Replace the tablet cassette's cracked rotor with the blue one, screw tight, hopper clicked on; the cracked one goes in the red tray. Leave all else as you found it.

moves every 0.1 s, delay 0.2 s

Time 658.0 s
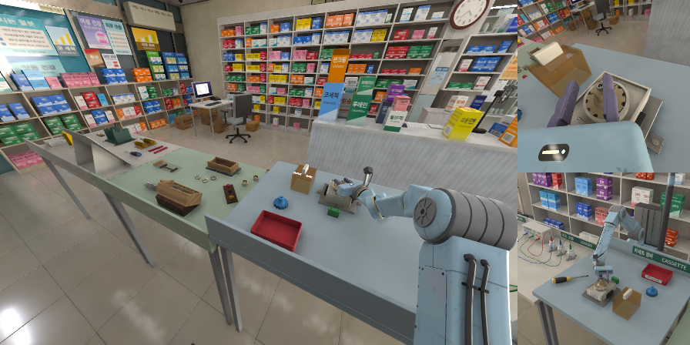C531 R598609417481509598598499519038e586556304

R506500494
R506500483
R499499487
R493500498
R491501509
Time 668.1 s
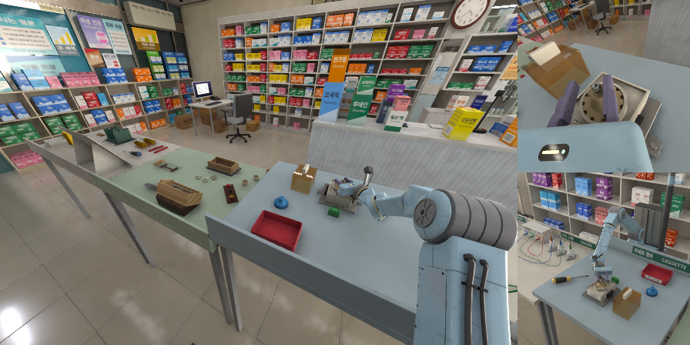C531 R599609414481508598598499519038e588555303

R493500514
R498500514
R503500508
R504500503
R503501501
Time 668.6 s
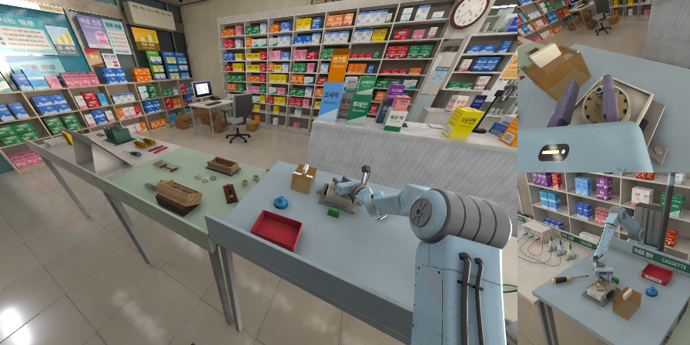C531 R598609419481508598598499520038e587558305

hold
hold
R501500499496500499500
R501499498491499498500
R501498497486499497500e489490495
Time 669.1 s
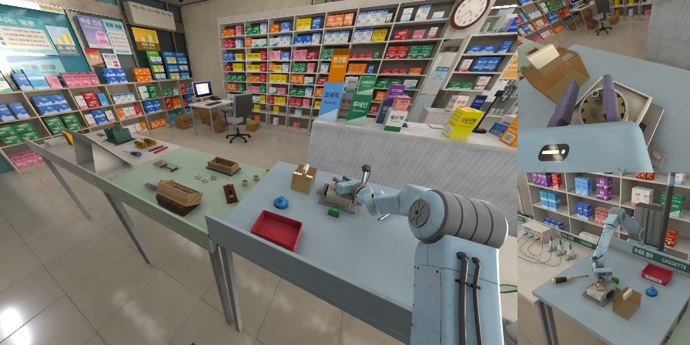C531 R599610419480513597598499520038e587558305

R502499496482499496500e482489497
R502499495480499496500e479491500
R502499495480499496500e478494503
R502501496481499496500e481498505
R501506497485499496500
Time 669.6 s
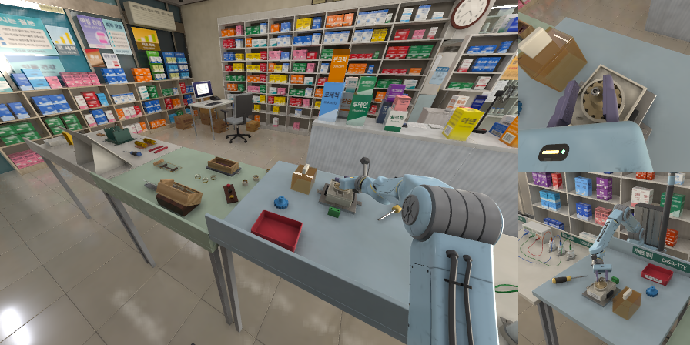C531 R600609417480542588598500522038e578553304

R502510497489500497500
R501511498
R499508499498500500490
R498504500
R497501500500500500463
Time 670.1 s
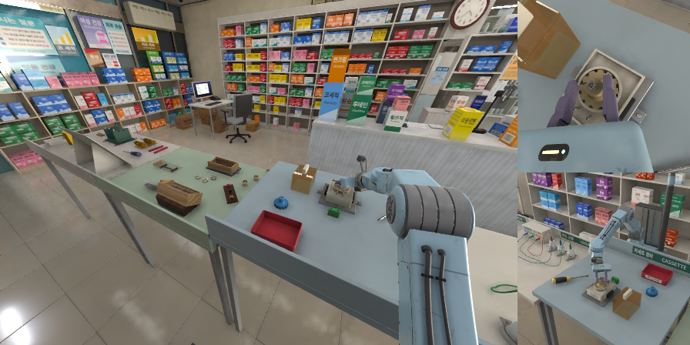C531 R600613415482557580597499523037e574554307

hold
hold
hold
hold
hold
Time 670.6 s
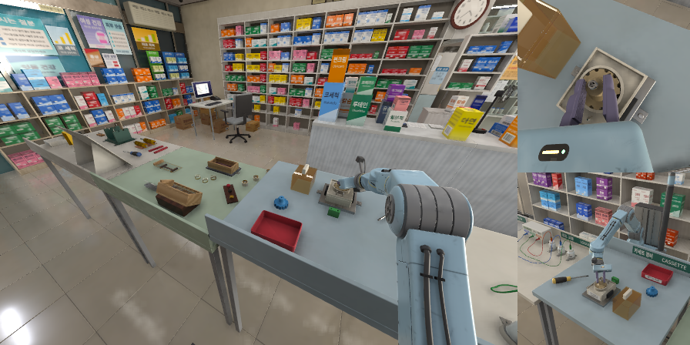C531 R600614415482557580597499523024e574554307

R500497499
R500494499
hold
hold
hold
R500492499
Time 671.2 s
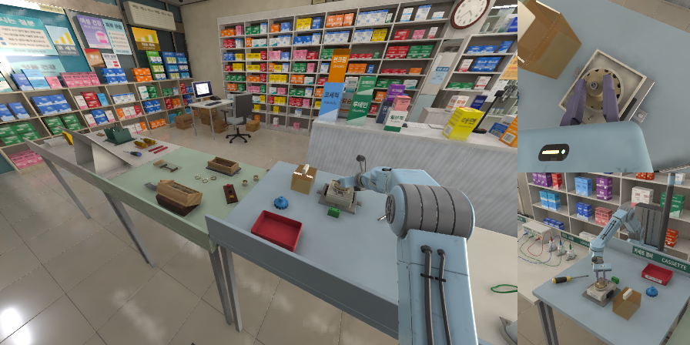C531 R600612415482557580597499523024e574554306

R500484499
R500475499
R497472498500499500500
R484474489499496500500
R469478480498492499500
